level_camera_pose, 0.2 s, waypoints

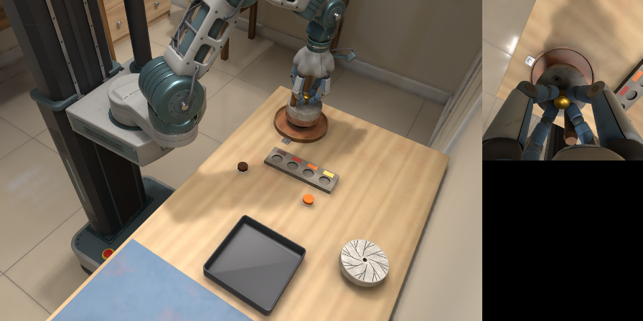R 225 679 885, 0 100 0, -72 0 -69, 24, tips 0 -21 158, 21 0 158, 0 21 158, -23 0 158. Base. Camera 791, 4 74 67, 100 -5 0
R556670471500600500428500431024t500500500i500500500m500500500r500500500 B500500500

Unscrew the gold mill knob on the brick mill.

R556670471500600500428500431009t500499499i499500499m500492499r506500500
